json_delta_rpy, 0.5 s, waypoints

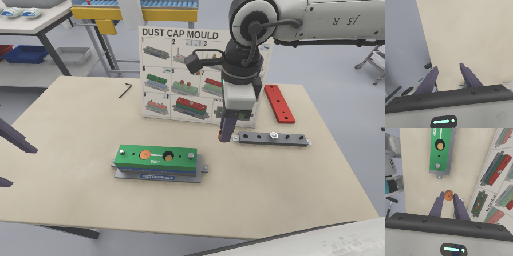R 395 -145 125, -1 -1 -100, 97 -24 0, 30. L 380 339 131, 0 0 -100, 97 -24 0, 70. Base. Camera 145 -14 467, 62 -11 -77, -18 -98 0

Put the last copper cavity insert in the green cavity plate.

{"right": {"position": {"x": -12.4, "y": 128.7, "z": 5.6}, "rotation": {"roll": 0.4, "pitch": -0.2, "yaw": 0.1}, "grip": 0.00}, "left": {"position": {"x": -0.1, "y": 0.1, "z": 0.0}, "rotation": {"roll": -0.1, "pitch": 0.0, "yaw": 0.0}}, "base": {"forward": -0.3, "left": 0.0, "turn_left": 0.0}}
